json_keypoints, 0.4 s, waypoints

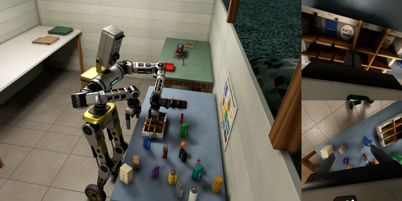R 390 -250 275, 0 0 -100, 0 100 0, 110. L 402 81 56, 0 -1 -100, 25 -97 1, 4. Base. Camera 924 -1293 1189, -32 78 -54, 91 41 5
{"right": {"points": [389.6, -249.9, 394.7, 389.5, -314.8, 274.6, 389.6, -184.8, 274.8]}, "left": {"points": [402.2, 82.2, 175.7, 404.8, 69.8, 55.7, 398.8, 92.7, 55.6]}, "base": [0.0, 0.0, 0.000]}

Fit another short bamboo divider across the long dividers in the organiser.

{"right": {"points": [389.6, -249.8, 394.9, 389.6, -314.7, 274.8, 389.6, -184.7, 274.9]}, "left": {"points": [402.1, 83.2, 174.6, 406.6, 63.6, 54.8, 396.8, 101.0, 54.5]}}
